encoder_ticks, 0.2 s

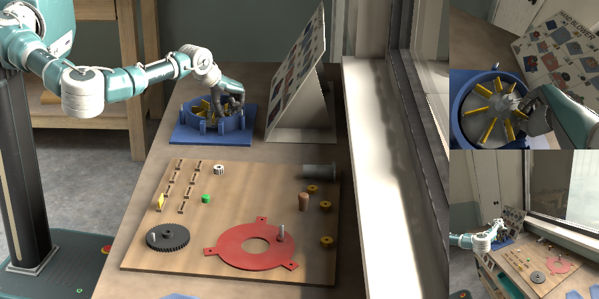R joints 78 34 -85 93 76 -51 8, 587 23 47, 1 3 -100, 60 80 3, 16, tips 15 32 125, 24 62 126, 6 63 125, -10 40 66, -22 40 59. Torso joints 603. Base. Camera 1097 -1705 906, -25 84 -47, 96 27 -3
2940,2430,1086,3105,2909,1466,2136,16,15,32,125,24,62,126,6,63,125,-10,40,66,-22,40,59,603,0,0,2048

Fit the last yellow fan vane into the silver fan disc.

2943,2430,1088,3104,2913,1463,2135,16,15,32,125,24,62,126,6,63,125,-10,40,67,-21,39,59,603,0,0,2048
